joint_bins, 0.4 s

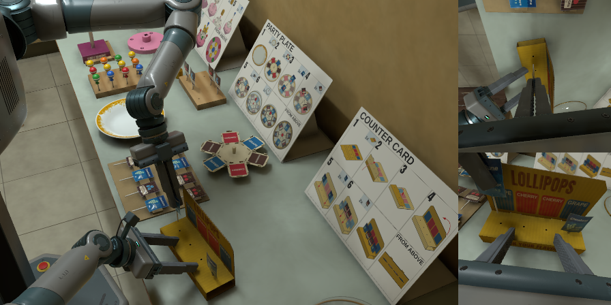R joints 57 50 -99 123 2 -40 -112, 559 -98 50, 60 54 -59, 67 -74 0, 86. L joints 89 27 -106 124 55 -61 59, 527 -12 144, 30 -34 -89, 75 66 0, 5. Torso joints 743. Base. Camera 814 -899 1091, -13 75 -65, 99 16 -1

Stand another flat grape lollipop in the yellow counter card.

128 128 128 128 128 128 128 171 123 128 127 126 123 129 128 0 128 128 128 128
